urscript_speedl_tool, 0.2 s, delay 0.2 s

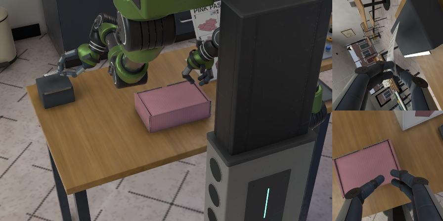R 92 1050 1512, -8 94 33, 99 3 15, 13, tips 0 -16 145, 12 14 146, -12 15 147. L -402 1046 1595, -92 38 -11, 39 83 -41, 0, tips 0 16 148, 12 5 139, -12 5 138. Base. Camera 2009, -1 62 79, 100 1 0

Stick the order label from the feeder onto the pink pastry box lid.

speedl(in_tool([0.000, 0.000, 0.000, 0.00, 0.00, 0.00]), a=5) # right
rq_move(229) # right
set_thumb([0.000, 0.000, 0.000]) # right
set_index([0.000, 0.000, 0.000]) # right
set_middle([0.000, 0.000, 0.000]) # right
speedl(in_tool([0.042, -0.055, -0.078, 0.55, 0.94, 0.47]), a=5) # left
rq_move(255) # left
set_thumb([0.000, 0.034, 0.005]) # left
set_index([0.000, -0.038, 0.016]) # left
set_middle([0.000, -0.047, 0.023]) # left
set_base([0.000, 0.000, 0.00])
